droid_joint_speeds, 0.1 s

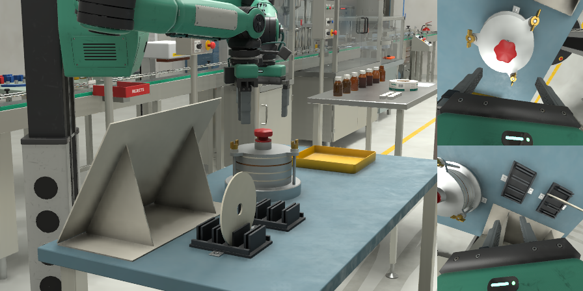R joints 79 82 -88 130 -97 84 -135, 408 -380 234, 0 0 -100, 8 -100 0, 39. L joints 86 2 -98 96 86 -83 -19, 467 -122 209, -1 1 -100, -92 39 1, 110. Torso joints 788. Base. Camera 342 -1879 477, 0 98 -20, 100 -1 0

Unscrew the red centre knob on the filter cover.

[0.00, -0.01, 0.00, 0.00, 0.00, 0.01, 0.01, 0.65, -0.09, -0.31, -0.03, -0.35, -0.01, 0.01, -0.50, 0.00, 0.000, 0.000, 0.000, 0.00]
